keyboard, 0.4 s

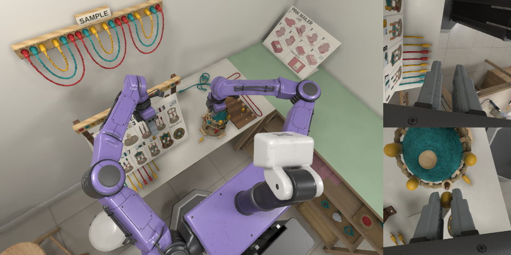R 187 886 530, 0 100 0, 37 0 -93, 16. L -88 783 367, 28 87 -41, 50 -50 -71, 19. Base. Camera 1096, 8 89 44, 100 -9 0

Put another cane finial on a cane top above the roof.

R> f26 x4
